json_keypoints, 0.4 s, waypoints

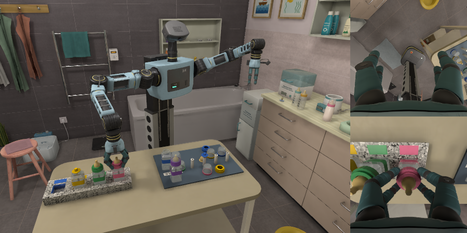R 336 -592 122, 0 0 -100, 41 91 0, 32, tips 19 -24 131, 19 25 131, -19 24 131, -19 -24 131. L 428 364 369, 0 0 -100, 52 -86 0, 112, tips 19 66 131, 19 -66 131, -19 -66 131, -19 66 131. Base. Camera 1149 -941 757, -68 60 -42, 66 75 0
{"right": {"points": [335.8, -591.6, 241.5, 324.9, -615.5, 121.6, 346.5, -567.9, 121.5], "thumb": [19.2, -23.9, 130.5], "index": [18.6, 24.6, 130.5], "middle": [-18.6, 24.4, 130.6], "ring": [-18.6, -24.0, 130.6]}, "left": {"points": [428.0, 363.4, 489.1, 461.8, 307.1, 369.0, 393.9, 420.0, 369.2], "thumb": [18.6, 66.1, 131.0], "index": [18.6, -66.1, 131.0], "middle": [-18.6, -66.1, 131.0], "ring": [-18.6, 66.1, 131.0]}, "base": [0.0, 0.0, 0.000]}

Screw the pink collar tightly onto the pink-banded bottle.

{"right": {"points": [336.0, -591.7, 241.5, 317.5, -595.7, 121.6, 354.0, -587.8, 121.5], "thumb": [19.0, -17.4, 128.9], "index": [18.6, 12.7, 126.9], "middle": [-18.6, 12.8, 126.9], "ring": [-18.6, -11.7, 127.0]}, "left": {"points": [428.0, 364.1, 488.8, 461.7, 307.9, 368.7, 394.3, 421.0, 369.0]}, "base": [0.0, -0.2, 0.000]}
